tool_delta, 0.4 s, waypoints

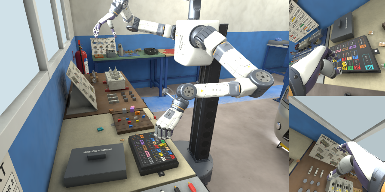R -241 91 1171, 0 100 0, -98 0 -19, 96, tips 15 -12 123, 21 106 124, 4 106 125, -13 107 122, -28 104 102. L 81 469 635, 0 100 1, 78 0 63, 18, tips 15 -24 124, 16 -70 125, 6 -43 74, -10 -40 66, -21 -39 59. Base. Camera 1352, 0 39 92, 100 0 0

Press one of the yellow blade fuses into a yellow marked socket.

R500500500t500500500 L503500504500500500501t500500500i500500500m500500500r500500500l500500499 B500501500
